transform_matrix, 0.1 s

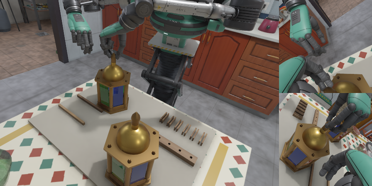R 484 -272 220, 5 -1 -100, 49 87 1, 30, tips 15 24 124, 24 69 125, 7 69 125, -10 41 65, -21 39 59. L 508 -114 246, -1 -1 -100, 2 100 -1, 13, tips 15 -32 124, 24 -59 125, 6 -61 125, -9 -40 63, -21 -39 57. Base. Camera 1015 194 515, -75 -28 -60, -41 91 10
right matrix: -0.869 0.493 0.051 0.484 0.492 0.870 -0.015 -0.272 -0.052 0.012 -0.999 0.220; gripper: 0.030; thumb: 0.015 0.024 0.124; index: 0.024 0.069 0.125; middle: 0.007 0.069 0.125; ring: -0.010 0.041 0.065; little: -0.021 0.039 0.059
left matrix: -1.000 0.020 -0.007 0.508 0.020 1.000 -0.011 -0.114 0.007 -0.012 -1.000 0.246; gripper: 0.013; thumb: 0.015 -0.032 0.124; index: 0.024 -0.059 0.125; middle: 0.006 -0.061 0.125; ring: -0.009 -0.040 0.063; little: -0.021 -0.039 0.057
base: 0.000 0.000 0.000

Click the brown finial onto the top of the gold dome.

right ring: -0.010 0.040 0.065
left matrix: -1.000 0.020 -0.007 0.509 0.020 1.000 -0.012 -0.114 0.007 -0.012 -1.000 0.249; gripper: 0.000; thumb: 0.017 -0.048 0.119; index: 0.022 -0.052 0.123; middle: 0.005 -0.054 0.122; ring: -0.010 -0.040 0.060; little: -0.021 -0.040 0.055
